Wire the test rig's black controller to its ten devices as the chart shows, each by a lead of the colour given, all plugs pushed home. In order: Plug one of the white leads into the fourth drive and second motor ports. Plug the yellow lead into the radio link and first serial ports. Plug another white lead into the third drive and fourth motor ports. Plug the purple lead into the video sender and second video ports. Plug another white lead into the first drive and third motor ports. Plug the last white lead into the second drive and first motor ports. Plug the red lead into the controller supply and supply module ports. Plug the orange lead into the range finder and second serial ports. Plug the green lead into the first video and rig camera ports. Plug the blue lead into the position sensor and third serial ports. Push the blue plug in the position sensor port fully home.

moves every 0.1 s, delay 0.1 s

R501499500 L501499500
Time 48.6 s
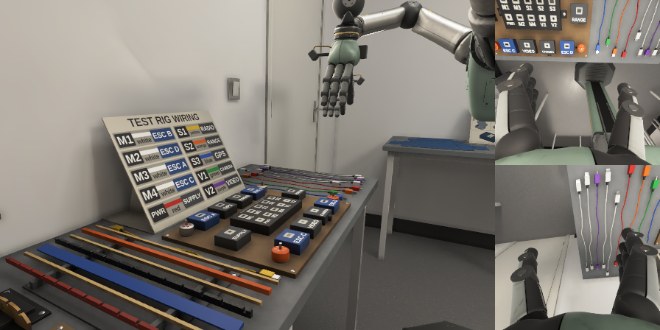C512 R590516569500600500446500416126t500425645i523574647m500574647r477574647e660423586 L563502467499600500554500584126t500576645i523426647m500426647r477426647e580414394

Li500498499r500498499
Li500490495r500490495
Li500486493r500486493
Li500480489r500480489
Li500485491r500485491
Li500487491r500487491
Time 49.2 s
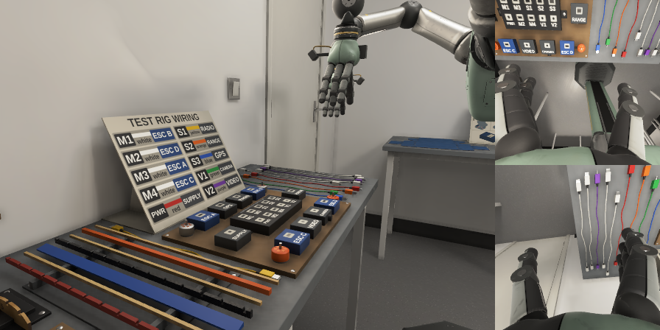C512 R590515569500600500446500416126t500425645i523574647m500574647r477574647e660423586 L563502467499600500554500584126t500576645i523408638m500426647r477408638e580414394

Li500492493r500492493
Li500494495r500494495
hold
Ri500503499r500503499
Ri500511495r500511495
Ri500517491r500517491
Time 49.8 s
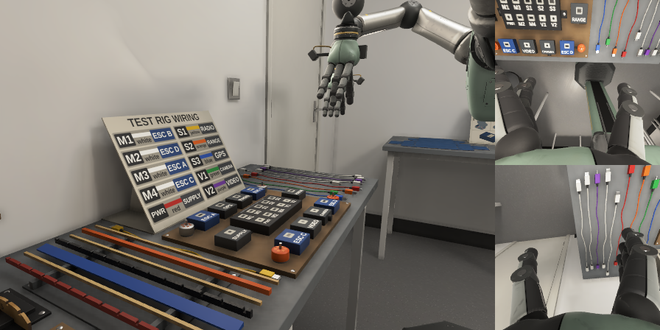C512 R590515569500600500446500416126t500425645i523575646m500574647r477575646e660423586 L563502467499600500554500584126t500576645i523397629m500426647r477397629e580414394

Ri500519489r500519489
Ri500516489r500516489
Ri500512491r500512491
Ri500508493r500508493
Ri500505496r500505496
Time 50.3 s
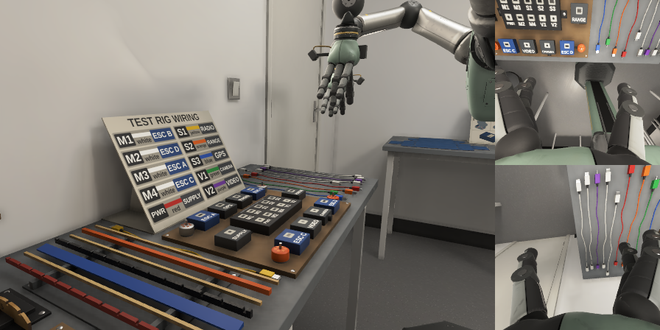C512 R590515569500600500446500416126t500424645i523598633m500574647r477598633e660423586 L563502467499600500554500584126t500576645i523397629m500426647r477397629e580414394

hold
R500500500500494500500t500504500m500496500 Lt500496500m500504500
R496500500500485499500t500507500m500493500 Lt500493500m500507500
R492500499499476499500t500510500m500491500 Lt500490500m500510500
R489500498499468498500t500511500m500490500 Lt500490500m500510500
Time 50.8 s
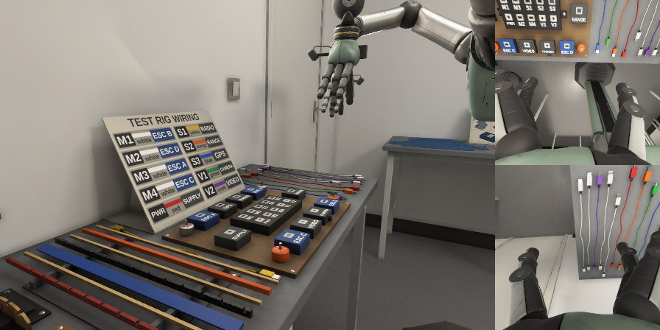C512 R589516570501600500455500411124t500428645i523603629m500569647r477603629e659423585 L563502467499600500554500584124t500572645i523397629m500430647r477397629e580414394

R488500499499464498500t500509500m500490500 Lt500491500m500510500
R487500499499463498500t500508499m500489499 Lt500492500m500510500
R487500499499462498500t500506499m500489499 Lt500494500m500511500
R487501498499461498500t500506500m500489500 L502499500t500494499m500511500
R487501498500461498500t500507500m500490500e480506483 Lt500494499m500511500
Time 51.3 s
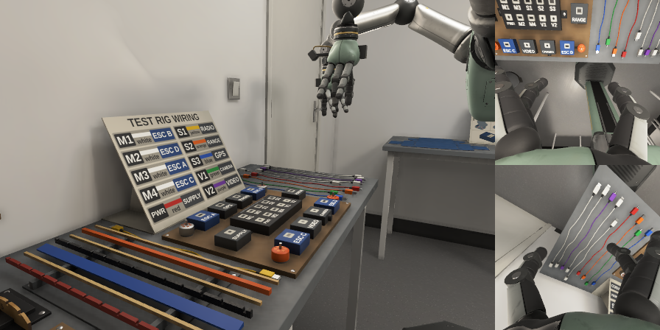C512 R581516569505600500526498404092t500442645i523603629m500551646r477603629e649421574 L563502467499600500554500584092t500558646i523397629m500448647r477397629e580414394

R487500499501461498500t500508500m500489500e481507483 Lt500493499m500511500
R487500499501461498500t500509500m500489500e482504481 Lt500492500m500511500
R487500499501461498500t500509500m500488500e483504481 Lt500491500m500512500
R488501498501462498500t500509500m500488500e485505483 Lt500491500m500512500
R488501498502461499500t500509500m500488500e487505485 Lt500491500m500512500
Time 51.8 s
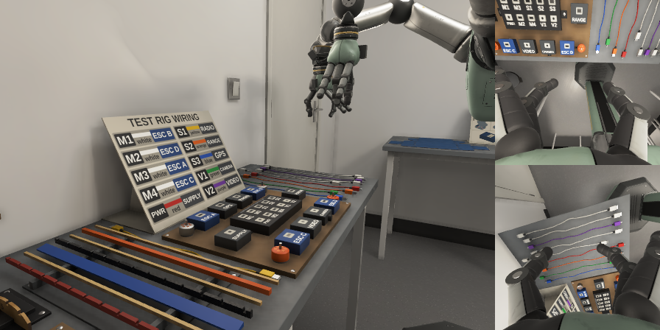C512 R573516569508600505580497440068t500451645i523603629m500537646r477603629e642422567 L563502467499600500554500584069t500549645i523397629m500463647r477397629e580414394

R488500499502461499500t500508500m500488500e489506489 Lt500491500m500512500
R488500499502461499500t500509500m500495500e491505491 Lt500491500m500506500
R487500499502461500500t500510500m500495500e493505493 Lt500490500m500506500
R488501499502461500500t500511499m500496500e495506497 Lt500489500
R488501499502461500500t500512499e497505499 Lt500488500
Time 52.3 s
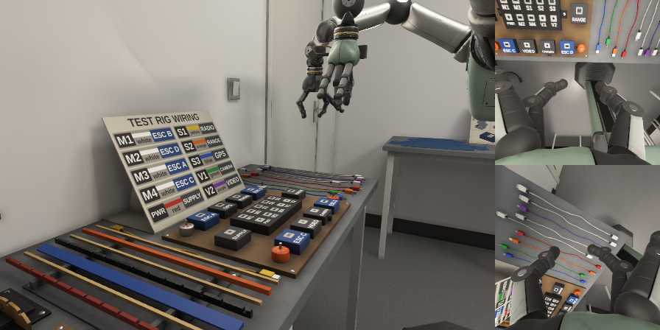C512 R566517568503599513599495510043t500463645i523603629m500523647r477603629e637424561 L563502467499600500554500584042t500537645i523397629m500477647r477397629e580414394

R488500499503461501500t500509500m500499500e498504503 Lt500488500
R488500499503461501500t500508498i500498502m500487496r500498502e500505506 Lt500492498i500502501m500513496r500502501
R488500499502461501500t500501500i500499500m500499500r500499500e501505508 Lt500499500i500501500m500501500r500501500
R489500500501462502500t500502500i500500499m500502501r500500499e502503508 Lt500498500i500499499m500498500r500499499
R489500500501463502500t500503500i500501499m500499500r500501499e503504509 Lt500498500
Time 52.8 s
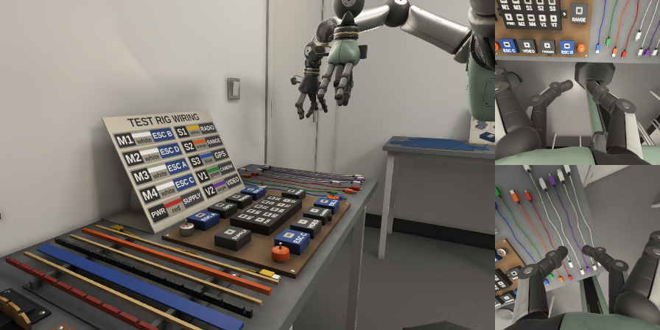C512 R557518567490598516562494578023t500475644i523601630m500516645r477601630e637426564 L563502467499600500554500584022t500524645i523399630m500485646r477399630e580414394

R491500500502468502500t500512496i500498502m500484493r500498502e502504507
R492500500501473502500t500500501i500501500m500502500r500501500 Lt500498500
R495500500501482501500t500500501m500504502
Rt500497502i500501499m500511504r500501499
hold
